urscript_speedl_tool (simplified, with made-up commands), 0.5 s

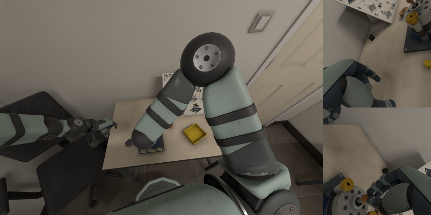R -68 505 261, 1 100 4, -19 -4 98, 0, tips 11 35 103, 20 44 104, 5 43 102, -8 34 53. L -271 537 274, 0 100 0, -52 0 -85, 26, tips 13 -13 104, 13 -66 105, 5 -36 62, -8 -34 55. Base. Head -16 51. Camera 648, 0 77 63, 100 0 0

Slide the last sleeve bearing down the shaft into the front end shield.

right: speedl(in_tool([-0.001, -0.001, 0.011, 0.00, 0.00, 0.00]), a=5)
right: rq_move(255)
right: set_thumb([0.000, 0.000, 0.000])
right: set_index([0.000, 0.000, 0.000])
right: set_middle([0.000, 0.000, 0.000])
right: set_ring([0.000, 0.002, -0.008])
left: speedl(in_tool([0.000, 0.000, 0.000, 0.00, 0.00, 0.00]), a=5)
left: rq_move(174)
left: set_thumb([0.000, 0.000, 0.000])
left: set_index([0.000, 0.000, 0.000])
left: set_middle([0.000, 0.000, 0.000])
left: set_ring([0.000, 0.000, 0.000])
set_base([0.000, 0.000, 0.000])
set_head([0.00, 0.00])
